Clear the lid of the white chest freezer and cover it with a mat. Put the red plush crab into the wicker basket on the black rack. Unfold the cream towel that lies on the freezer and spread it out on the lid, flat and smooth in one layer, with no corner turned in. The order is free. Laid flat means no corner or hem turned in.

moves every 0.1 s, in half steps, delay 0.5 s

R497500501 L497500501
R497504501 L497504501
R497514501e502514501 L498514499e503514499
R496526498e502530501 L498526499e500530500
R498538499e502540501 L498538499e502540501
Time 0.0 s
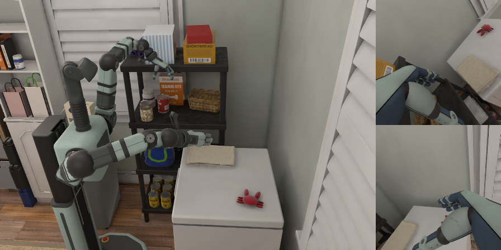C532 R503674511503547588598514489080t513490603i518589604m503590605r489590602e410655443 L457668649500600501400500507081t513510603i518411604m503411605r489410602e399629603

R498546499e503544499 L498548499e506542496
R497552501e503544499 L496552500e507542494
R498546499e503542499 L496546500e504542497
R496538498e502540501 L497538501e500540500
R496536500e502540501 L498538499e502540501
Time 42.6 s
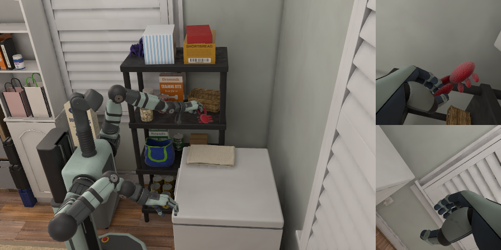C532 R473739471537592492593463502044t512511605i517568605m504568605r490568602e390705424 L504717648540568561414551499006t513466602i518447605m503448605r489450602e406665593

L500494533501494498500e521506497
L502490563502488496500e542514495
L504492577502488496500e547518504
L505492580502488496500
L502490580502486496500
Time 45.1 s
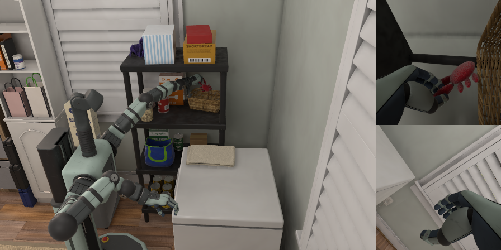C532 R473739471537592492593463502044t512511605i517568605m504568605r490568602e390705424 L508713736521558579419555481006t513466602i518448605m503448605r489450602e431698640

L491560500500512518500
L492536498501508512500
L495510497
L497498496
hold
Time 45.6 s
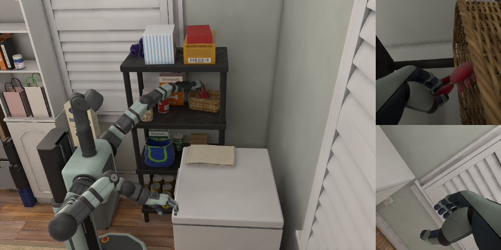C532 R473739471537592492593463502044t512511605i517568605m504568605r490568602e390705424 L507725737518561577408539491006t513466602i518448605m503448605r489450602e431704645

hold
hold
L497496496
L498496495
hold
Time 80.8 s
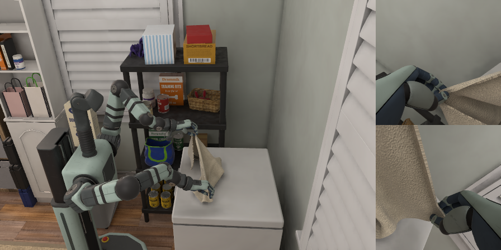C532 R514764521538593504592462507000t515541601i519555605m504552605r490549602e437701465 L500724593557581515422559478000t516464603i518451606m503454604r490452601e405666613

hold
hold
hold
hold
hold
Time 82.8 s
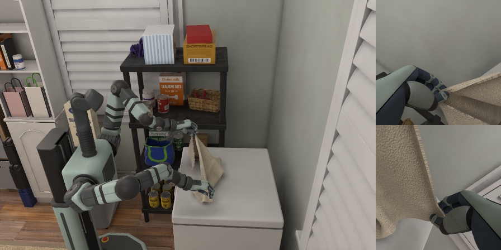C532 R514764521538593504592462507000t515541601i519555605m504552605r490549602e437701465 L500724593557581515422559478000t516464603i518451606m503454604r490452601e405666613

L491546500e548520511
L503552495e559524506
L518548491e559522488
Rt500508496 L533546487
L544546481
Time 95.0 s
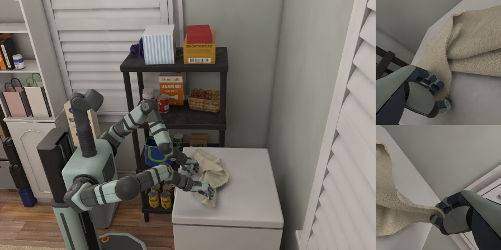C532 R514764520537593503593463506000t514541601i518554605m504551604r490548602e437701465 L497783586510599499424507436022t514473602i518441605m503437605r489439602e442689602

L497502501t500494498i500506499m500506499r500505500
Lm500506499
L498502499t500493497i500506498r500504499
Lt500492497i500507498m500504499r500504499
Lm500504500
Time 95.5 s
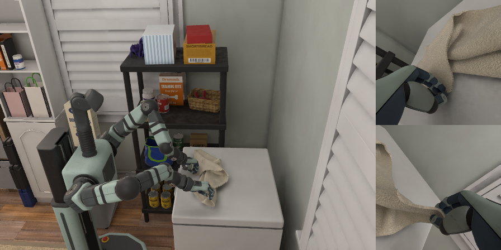C532 R514764520537593503593463506000t514541601i518554605m504551604r490548602e437701465 L497783586510599500424508436004t514464600i517450603m503445604r489446602e442689602

Lt501492497i500507498r501503500
Lt501491497i500508498r501503500
Lm501504499r500503500
Lt501491497i499508497r500504500
L496498500500502500500i499509497m500505499
L493488501502508496500t501491496
L487472505506512492500t501490496r500503499
L482446509507514490500i500510496m501504498r500502499
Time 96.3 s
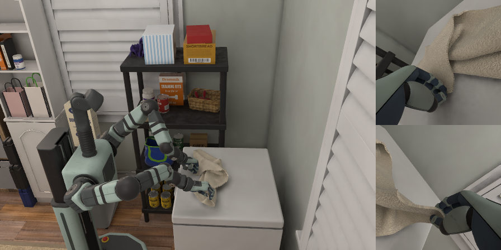C532 R514764520537593503593463506000t514541601i518554605m504551604r490548602e437701465 L498783587510599500424508436000t514461601i518453604m503451604r489452603e442689602

L476426513507514490500
L473412516507514490500m501505498r500502500e442456543
L475416515506514492500t501491496e444462544
L484452510
hold
hold
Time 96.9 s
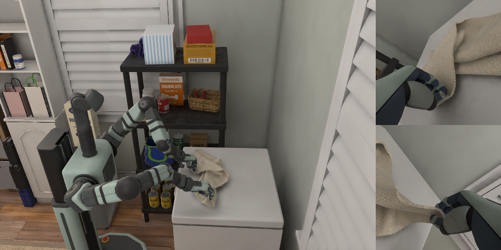C532 R514764519537593503593463506000t514541601i518554605m504551604r490548602e437701465 L496776588515599502419513443000t513459601i518455604m503453604r489456602e437685604

L501500498
hold
hold
hold
hold
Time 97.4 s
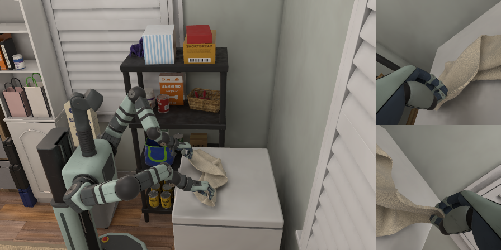C532 R514764520537593503593463506000t514541601i518554605m504551604r490548602e437701465 L491761591521598504415520451000t513459601i519455604m504454604r489458602e426676612

hold
hold
hold
hold
hold
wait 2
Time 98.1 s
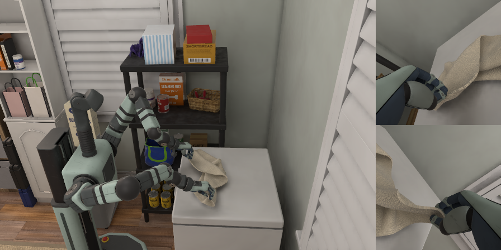C532 R514764520537593503593463506000t514541601i518554605m504551604r490548602e437701465 L491761591520598504415520451000t513459601i519455604m504454604r489458602e426676612

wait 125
R481462498500500496500 L495462524501510494500
R464422496501500494500 L492426549502518490500
R452406499499500493500 L484412561501522489500e425508613
R453410500499500493500 L485414559501522489500e439540626
R460416497501500494500 L491420557502520490500e448558619
R462420496500500496500 L494422559504520491500e455568605
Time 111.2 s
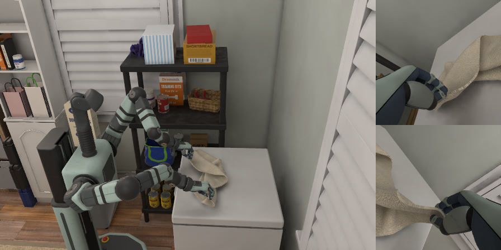C532 R513764519537593503593463506000t514541601i518554605m504552604r490548602e437701465 L491760591521598504415520452000t513459601i519455604m504454604r489458602e426676612

R461420495501498494500 L492424556502522490500e458574589
R458420496499500493500 L489424557502520490500e466574572
R456424495500500496500 L489426557504516491500e480566552
R458426496499500497500 L491430557503514493500e487552536
R461428495499500497500 L492432554503512495500e491538524
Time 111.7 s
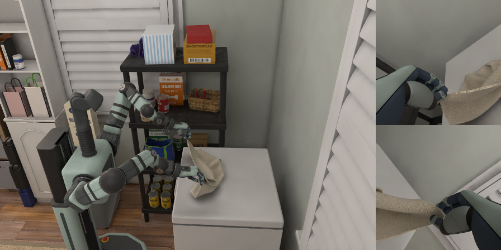C532 R502739519544590503590456506000t514541601i518554605m504552604r490548602e426689461 L489737607531595500409529469000t513459601i519455604m504454604r489458602e408682642

R461428495 L491432553503512495500e492526516
R461430495501500498500 L488434554503512495500e493518510
R458432496 L490434555501510494500e495510506
R458434496499500497500 L491436553501510494500e497502501
R461434495500500496500 L491440553503512495500e501496498
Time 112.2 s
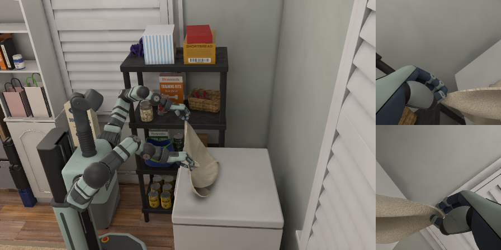C532 R491718518548588503588452507000t514541601i518554605m504552604r490548602e414680459 L487717623538592496408537486000t513459601i519455604m504454604r489458602e400701660

R461436495 L491442553503512495500
R462444496501500498500 L490448549503510495500
R476466495 L494466528502506496500
hold
R499500497 L499498497
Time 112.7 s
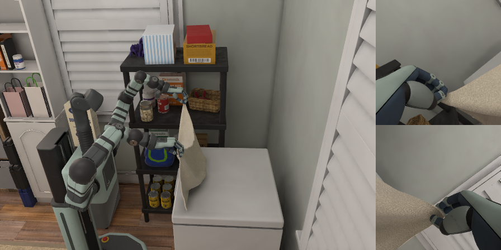C532 R481700518550587503586450507000t514541601i518554605m504552604r490548602e403675458 L485699638542590492409542496000t513459601i519455604m504454604r489458602e398705663

hold
hold
hold
R495498497
R495498496 L497496496
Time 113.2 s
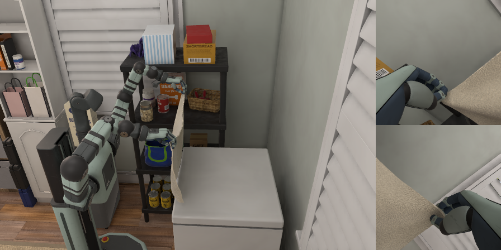C532 R475690517551586504586449507000t514541601i518554605m504552604r490548602e396672458 L484690647544589490411545502000t513459601i519455604m504454604r489458602e398702661

R495498496
hold
hold
hold
hold
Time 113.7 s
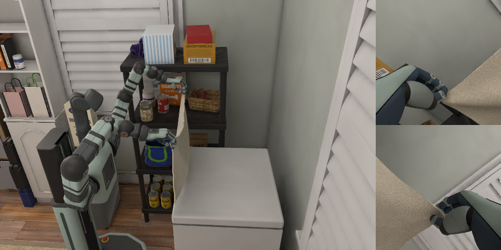C532 R475690517551586504586449507000t514541601i518554605m504552604r490548602e396672458 L484690647544589491411545502000t513459601i519455604m504454604r489458602e398702661

hold
hold
hold
hold
hold
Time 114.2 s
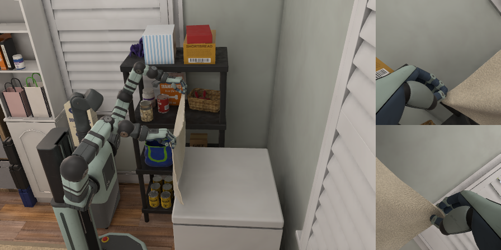C532 R474690517551586504586449507000t514541601i518554605m504552604r490548602e396672458 L484690647544589491411545502000t513459601i519455604m504454604r489458602e398702661

hold
hold
hold
hold
hold
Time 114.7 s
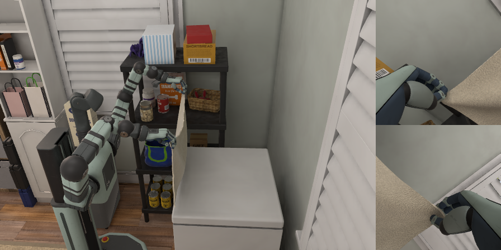C532 R475690517551586504586449507000t514541601i518554605m504552604r490548602e396672458 L484690647544589491411545502000t513459601i519455604m504454604r489458602e398702661

hold
hold
hold
hold
hold
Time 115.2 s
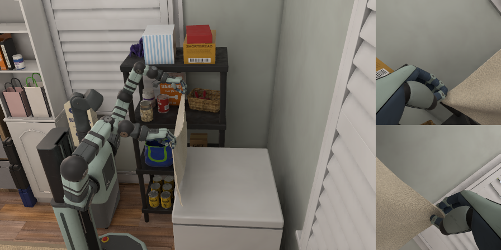C532 R475690517551586504586449507000t514541601i518554605m504552604r490548602e396672458 L484690647544589491411545502000t513459601i519455604m504454604r489458602e398702661

hold
hold
hold
hold
hold
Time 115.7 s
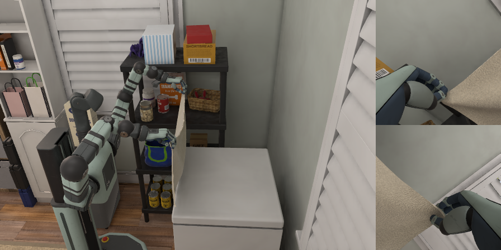C532 R475690517551586504586449507000t514541601i518554605m504552604r490548602e396672458 L484690647544589491411545502000t513459601i519455604m504454604r489458602e398702661

hold
hold
hold
hold
hold
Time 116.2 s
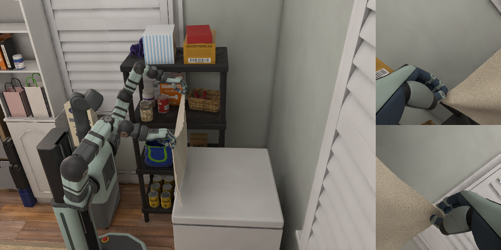C532 R475690517551586504586449507000t514541601i518554605m504552604r490548602e396672458 L484690647544589491411545502000t513459601i519455604m504454604r489458602e398702661

hold
hold
hold
hold
hold
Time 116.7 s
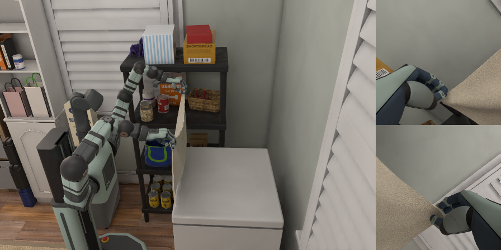C532 R475690517551586504586449507000t514541601i518554605m504552604r490548602e396672458 L484690647544589491411545502000t513459601i519455604m504454604r489458602e398702661

hold
hold
hold
hold
hold
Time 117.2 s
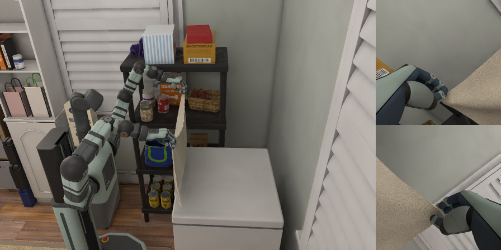C532 R475690517551586504586449507000t514541601i518554605m504552604r490548602e396672458 L484690647544589491411545502000t513459601i519455604m504454604r489458602e398702661

hold
hold
hold
hold
hold
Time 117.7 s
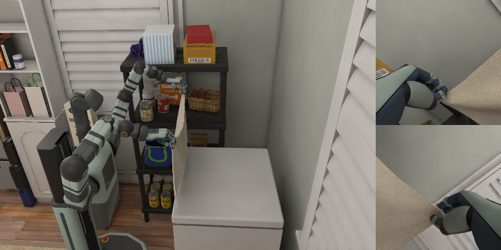C532 R475690517551586504586449507000t514541601i518554605m504552604r490548602e396672458 L484690647544589491411545502000t513459601i519455604m504454604r489458602e398702661

hold
hold
hold
hold
hold
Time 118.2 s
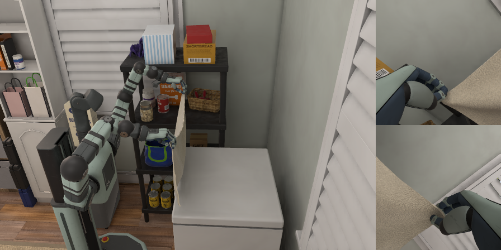C532 R475690517551586504586449507000t514541601i518554605m504552604r490548602e396672458 L484690647544589491411545502000t513459601i519455604m504454604r489458602e398702661

hold
hold
hold
hold
hold
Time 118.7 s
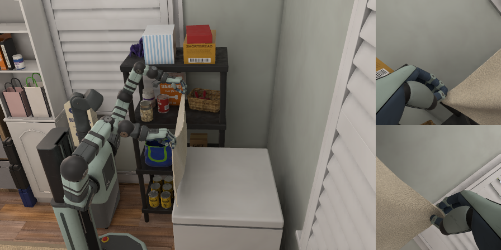C532 R475690517551586504586449507000t514541601i518554605m504552604r490548602e396672458 L484690647544589491411545502000t513459601i519455604m504454604r489458602e398702661

hold
hold
hold
hold
hold
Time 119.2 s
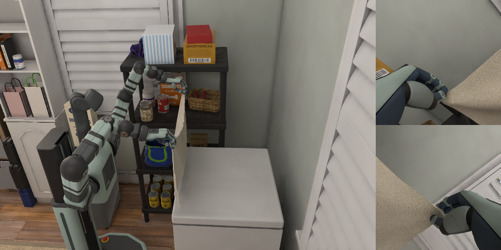C532 R475690517551586504586449507000t514541601i518554605m504552604r490548602e396672458 L484690647544589491411545502000t513459601i519455604m504454604r489458602e398702661

hold
hold
hold
hold
hold
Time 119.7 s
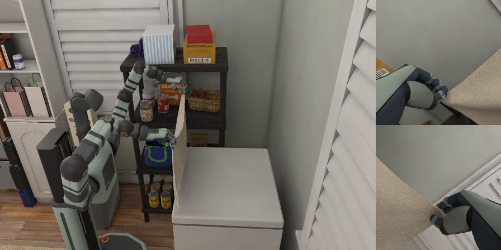C532 R475690517551586504586449507000t514541601i518554605m504552604r490548602e396672458 L484690647544589491411545502000t513459601i519455604m504454604r489458602e398702661

hold
hold
hold
hold
R489500495504510500500
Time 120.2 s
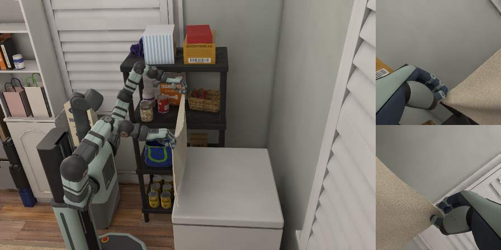C532 R475690517551586504586449507000t514541601i518554605m504552604r490548602e396672458 L484690647544589491411545502000t513459601i519455604m504454604r489458602e398702661

R482500491510518502500
R477498492512522503500t501509496
R477498492512524503500e476482527
R478500490512524503500e474484527
R478500490510520502500e483488523
R486500493506512501500
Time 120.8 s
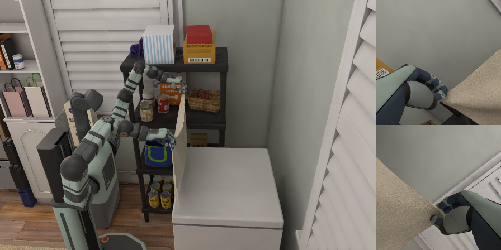C532 R474690517551586503586449504000t514541601i518554605m504552604r490548602e395671459 L484690647544589491411545502000t513459601i519455604m504454604r489458602e398702661

R495500496502504501500
hold
hold
hold
hold
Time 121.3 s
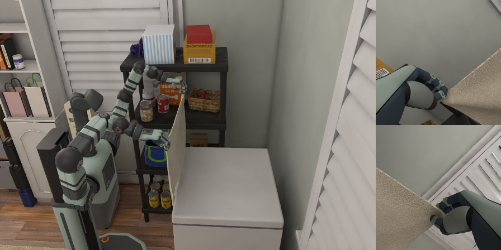C532 R468690515549587503586453481000t514541601i518554605m504552604r490548602e390668465 L484690647544589490411545502000t513459601i519455604m504454604r489458602e398702661

hold
hold
hold
hold
hold
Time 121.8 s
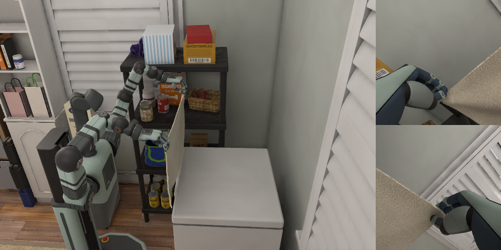C532 R468690515548588502586453479000t514541601i518554605m504552604r490548602e390667466 L484690647544589491411545502000t513459601i519455604m504454604r489458602e398702661

hold
hold
hold
hold
hold
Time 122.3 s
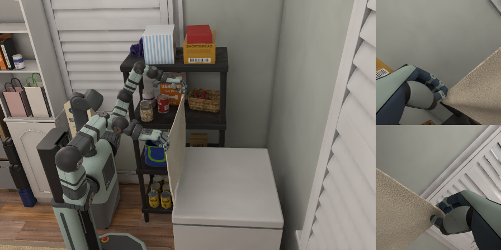C532 R468690515548588502586453479000t514541601i518554605m504552604r490548602e390667466 L484690647544589491411545502000t513459601i519455604m504454604r489458602e398702661

hold
hold
hold
hold
hold
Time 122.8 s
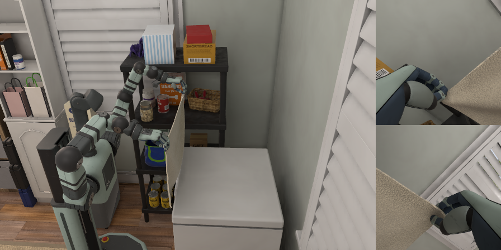C532 R468690515548588502586453479000t514541601i518554605m504552604r490548602e390667466 L484690647544589491411545502000t513459601i519455604m504454604r489458602e398702661

hold
hold
hold
hold
hold
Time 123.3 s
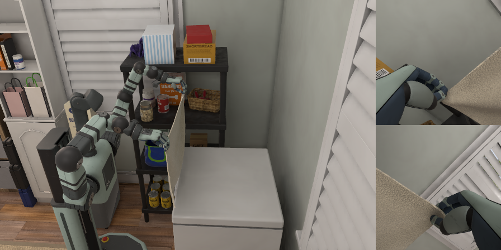C532 R468690515548588502586453479000t514541601i518554605m504552604r490548602e390667466 L484690647544589491411545502000t513459601i519455604m504454604r489458602e398702661

hold
hold
hold
hold
hold
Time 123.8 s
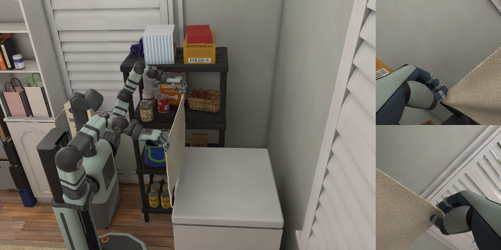C532 R468690515548588502586453479000t514541601i518554605m504552604r490548602e390667466 L484690647544589491411545502000t513459601i519455604m504454604r489458602e398702661

hold
hold
hold
hold
hold
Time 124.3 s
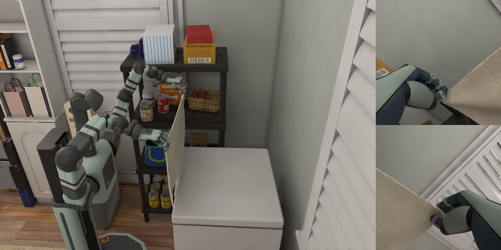C532 R468690515548588502586453479000t514541601i518554605m504552604r490548602e390667466 L484690647544589491411545502000t513459601i519455604m504454604r489458602e398702661

hold
R496502503 L497500501
R498504508 L499502506
R500508509 L498504508
R504512506e498496508 L501508507
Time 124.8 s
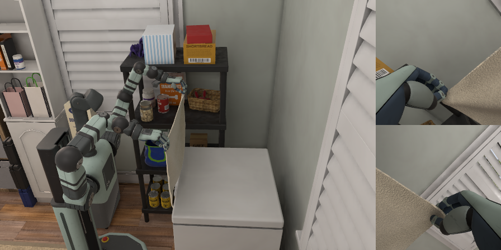C532 R468690515548588502586453479000t514541601i518554605m504552604r490548602e390667466 L484690647544589491411545502000t513459601i519455604m504454604r489458602e398702661

R513518500500498500500e500498504 L510516502501500498500
R526526497500496500500e514504498 L522524499502498496500
R543536494500496500500 L536532495502496496500
R557542491498496499500 L546540495502494496500
R565546493498492499500e558522490 L554546494503494495500
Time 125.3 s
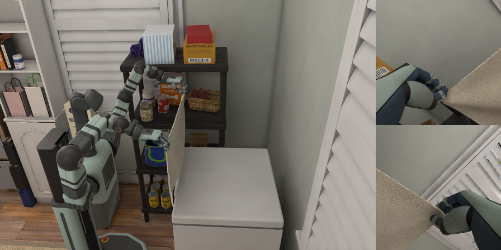C532 R469691517548588502586453479000t514541601i518554605m504552604r490548602e390667467 L484691648544589491411545502000t513459601i519455604m504454604r489458602e398703662

R569550495498490499500e564528486 L557550496501494494500e523532507
R572552492498490499500e561530489 L562552494502492492500e527530504
R576554494498490499500e559532492 L569556495503490493500
R578556495498490499500 L571558494503490493500
R580560494498490499500 L572560492502492490500
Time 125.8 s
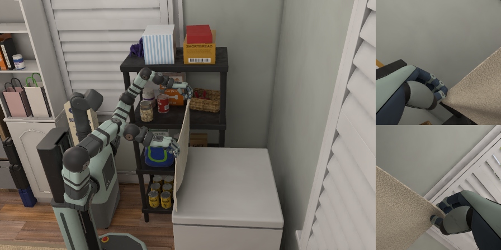C532 R480700516548588503587453482000t514541601i518554605m504552604r490548602e396668467 L494700648547588493412547500000t513459601i519455604m504454604r489458602e400707663

R580562494498490499500 L572562492502492490500
R580564494498490499500 L574564493502492492500
R579564493496490498500 L572566492502492492500
R574568493496490498500 L570570491503492493500
R571570494498490499500 L568572492503490493500
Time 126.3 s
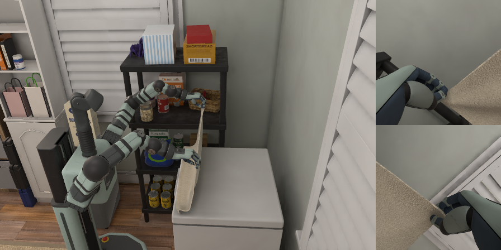C532 R502716515547588505588453492000t514541601i518554605m504552604r490548602e412677464 L514715647553585499415552494000t513459601i519455604m504454604r489458602e406713664

R571572494498488499500 L568574492502490492500
R570574493498488499500 L566574491502492492500
R567576494498490499500 L565576493503492493500
R564574495498490499500 L562576494504492491500
R561572493498490499500 L559574492502492490500
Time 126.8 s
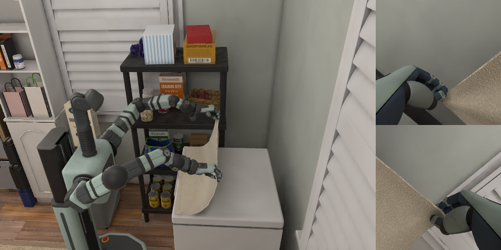C532 R524734513547588507588453501000t514541601i518554605m504552604r490548602e427688465 L534734646558581506419558489000t513459601i519455604m504454604r489458602e417715660

R555568495499490497500 L552568493502490492500
R549560494499490497500 L547562493503492493500
R543554494498492499500 L543554494503494495500
R539548496498496499500 L537548496502496496500
R537544497 L532542497501496498500
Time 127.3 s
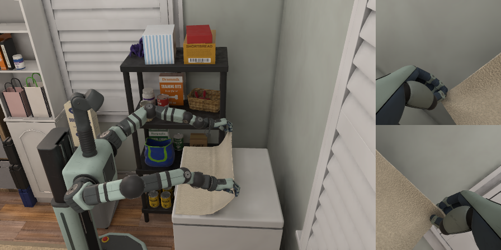C532 R544755512545589509588454511000t514541601i518554605m504552604r490548602e440703469 L553755645563577513425564484000t513459601i519455604m504454604r489458602e433720650

R532540497500496500500 L528540498501496498500
R527536495 L524536496500496496500
R520530494499498497500 L518530495502496496500
R508516497499498497500 L506516496
R498502499 L496504498
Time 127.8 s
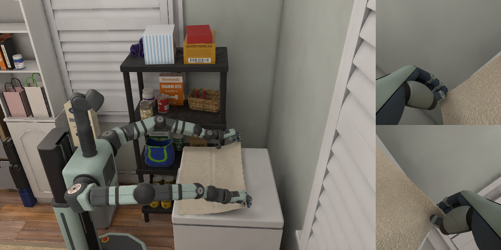C532 R557771511545589510587454518000t514541601i518554605m504552604r490548602e448720478 L567771644565574518429568481000t513459601i519455604m504454604r489458602e447732636

hold
L492496498
hold
hold
hold
